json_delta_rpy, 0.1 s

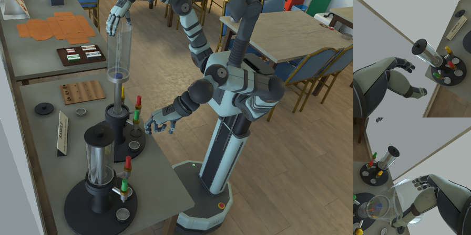R 533 -196 1400, 0 0 -100, 86 50 0, 81, tips 12 -18 100, 18 91 103, 4 89 106, -10 86 104. L 571 274 1287, -1 0 -100, -93 37 1, 55, tips 13 -5 104, 20 -73 105, 6 -73 106, -8 -34 55. Base. Camera 929 827 1939, -45 -60 -66, -87 47 16

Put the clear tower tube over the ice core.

{"right": {"position": {"x": -0.7, "y": 0.4, "z": -15.6}}, "left": {"grip": 0.69}}
